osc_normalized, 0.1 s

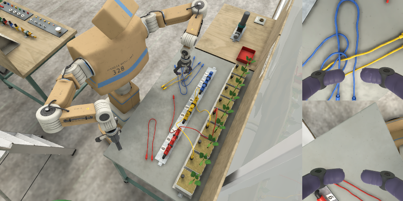R 363 -331 1037, 7 0 -100, -94 34 -7, 19, tips 0 -18 130, 0 18 130. L 286 325 963, -1 0 -100, -59 -81 0, 18, tips 0 17 130, 0 -17 131. Base. Camera 752 -480 2083, -36 38 -85, 72 69 0

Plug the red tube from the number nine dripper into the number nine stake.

[0.000, 0.000, 0.000, 0.000, 0.000, 0.000, 0.70, 0.000, 0.000, 0.000, 0.000, 0.000, 0.000, 0.000, 0.000, 0.000, 0.000, 0.000, 0.000, 0.71, 0.000, 0.000, 0.000, 0.000, 0.000, 0.000, 0.020, -0.145, -0.063]
